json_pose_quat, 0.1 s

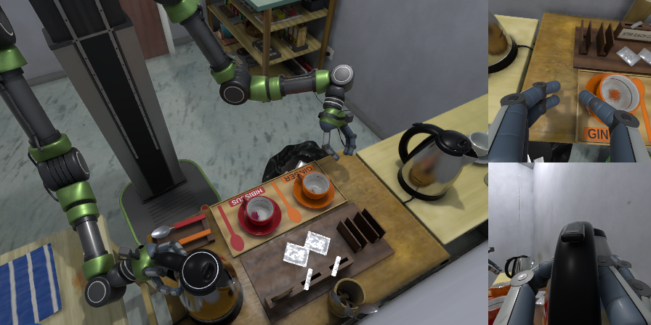R 617 -68 196, 59 65 47, 73 -68 2, 15, tips 0 -10 145, 12 -21 107, -12 64 149. L 550 518 126, 69 -8 -72, -11 -99 0, 27, tips 0 23 146, 12 -21 147, -12 -21 146. Base. Camera 895 -50 865, -52 30 -80, 53 85 -3
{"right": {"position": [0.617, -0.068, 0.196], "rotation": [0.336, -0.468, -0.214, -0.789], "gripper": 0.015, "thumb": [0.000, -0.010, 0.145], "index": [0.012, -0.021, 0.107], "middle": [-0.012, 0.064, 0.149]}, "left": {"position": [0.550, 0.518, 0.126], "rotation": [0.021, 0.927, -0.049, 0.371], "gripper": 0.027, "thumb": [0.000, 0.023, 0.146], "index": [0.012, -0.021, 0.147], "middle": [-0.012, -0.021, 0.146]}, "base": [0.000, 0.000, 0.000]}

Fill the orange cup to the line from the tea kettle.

{"right": {"position": [0.567, -0.056, 0.225], "rotation": [0.314, -0.466, -0.204, -0.801], "gripper": 0.000, "thumb": [0.000, 0.007, 0.137], "index": [0.012, -0.025, 0.102], "middle": [-0.012, 0.041, 0.152]}, "left": {"position": [0.549, 0.518, 0.126]}}
